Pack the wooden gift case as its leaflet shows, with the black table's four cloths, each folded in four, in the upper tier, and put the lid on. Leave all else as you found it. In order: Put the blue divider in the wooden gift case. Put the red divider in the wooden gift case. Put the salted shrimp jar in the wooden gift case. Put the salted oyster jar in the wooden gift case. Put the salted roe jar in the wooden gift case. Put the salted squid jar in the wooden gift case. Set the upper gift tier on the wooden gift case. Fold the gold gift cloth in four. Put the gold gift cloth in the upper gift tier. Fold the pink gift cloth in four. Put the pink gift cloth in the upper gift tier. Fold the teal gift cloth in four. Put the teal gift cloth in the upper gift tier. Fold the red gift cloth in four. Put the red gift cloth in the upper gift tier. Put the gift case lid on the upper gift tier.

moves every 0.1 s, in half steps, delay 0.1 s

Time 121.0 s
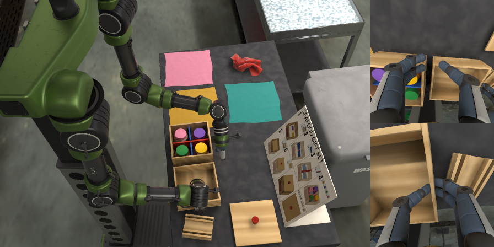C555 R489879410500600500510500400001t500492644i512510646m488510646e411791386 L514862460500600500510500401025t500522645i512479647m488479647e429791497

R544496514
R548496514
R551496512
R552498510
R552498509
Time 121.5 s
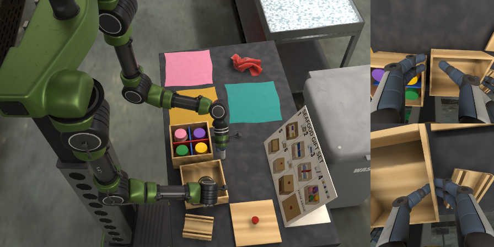C555 R498879413500600499510499401001t500492644i512509646m488510646e420791387 L514862460500600500510500401025t500522645i512479647m488479647e429791497

R552498509
R552496509
R552496509
R550496508
R547498507
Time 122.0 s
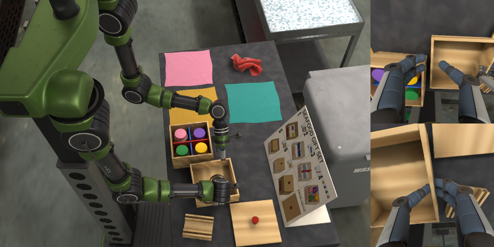C555 R509879414500600499510500401001t500492644i512509646m488510646e432791388 L514862460500600500510500401025t500522645i512479647m488479647e429791497

R538498506
R528498504
R518498502
R510496502
hold
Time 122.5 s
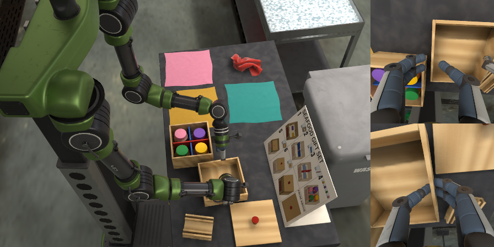C555 R518879415500600499510500401001t500492644i512509646m488510646e440790389 L514862460500600500510500401025t500522645i512479647m488479647e429791497

hold
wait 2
Rt500523486m500478489 L500504500t500499500i500501500m500501500
L498510499500498500500t500496499i500504499m500504499
L499524497500496500500t500499500i500501500m500501500
L497534497500494500500t500495499i500504499m500504499
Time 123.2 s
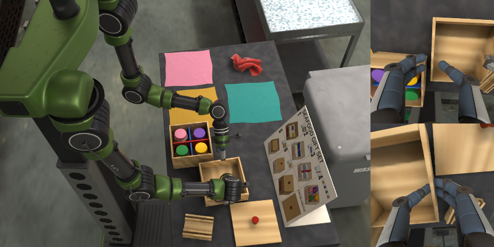C555 R519878415500600499510499401001t500492644i512509646m488510646e441790389 L514862460500600500510500401025t500521645i512479647m488480647e429791497

L500544496501494498500t500501500i500500501m500500501
L500548496499494497500
L499548497i500499500m500499500
L499544497498496499500
L498536499
